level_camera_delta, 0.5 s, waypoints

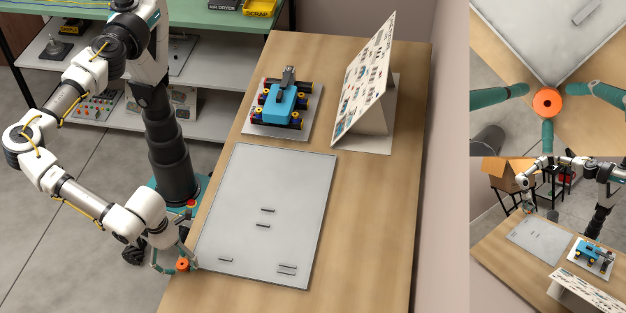R -275 1353 886, 15 99 5, 3 5 -100, 51, tips 0 -32 199, 27 16 199, -28 16 199. Base. Camera 1375, -7 72 69, 100 9 0

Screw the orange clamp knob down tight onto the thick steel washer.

R500500501500500500481t500513498i488493498m513493498 B500499500
